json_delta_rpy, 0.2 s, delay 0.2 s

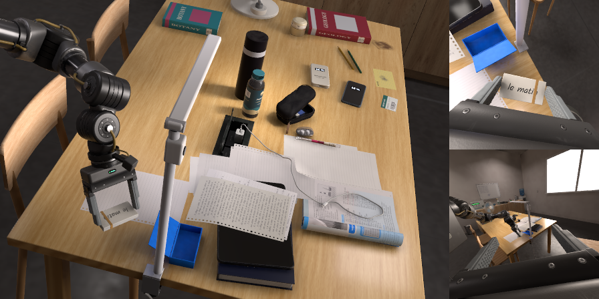R 504 -56 483, -7 100 -7, 99 8 11, 110. L 364 585 100, 44 3 -90, 8 -100 0, 89. Camera 1160 182 1072, -58 50 -64, 55 82 15

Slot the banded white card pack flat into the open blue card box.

{"left": {"position": {"x": 9.4, "y": 24.0, "z": 2.1}, "rotation": {"roll": 0.0, "pitch": -0.2, "yaw": 8.0}, "grip": 0.75}}
